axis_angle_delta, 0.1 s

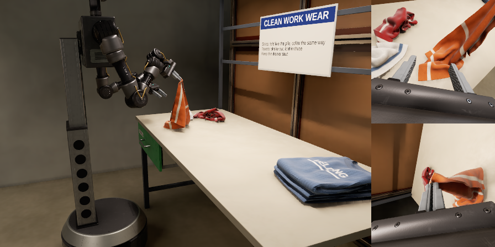R 507 -137 1157, 74 1 -68, -59 -48 -65, 3. L 476 127 1015, 59 -58 -56, -70 -72 0, 70. Base. Camera -133 -1889 1340, 35 90 -24, 93 -36 -1

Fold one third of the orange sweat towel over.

right position: 0.6 -0.4 3.1; rotation: 0.69 -0.52 -0.50 8.5; gripper: 0.0
left position: -0.1 -0.7 -0.2; rotation: -0.33 -0.26 -0.91 3.9
base: 0.0 0.0 0.0
